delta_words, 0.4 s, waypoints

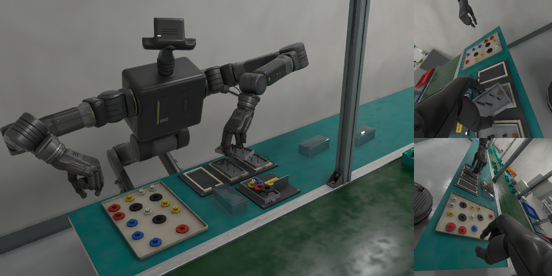R -341 539 846, 0 100 -1, 98 0 19, 9, tips 15 30 124, 15 64 126, 6 44 74, -10 40 66, -22 39 59. L 53 588 1141, 1 100 1, 59 -1 81, 53, tips 15 -14 125, 24 -81 125, 6 -81 125, -10 -42 56, -22 -42 51. Base. Camera 661, -3 43 90, 100 7 0

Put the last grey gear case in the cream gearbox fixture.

R right 0 open 1t500500500i500500500m500500500r500500500l500500500 L left 81 down 1 near 56 cw 17 close 15t501478497i499511499m500512498r500500500l501501501 B500500500
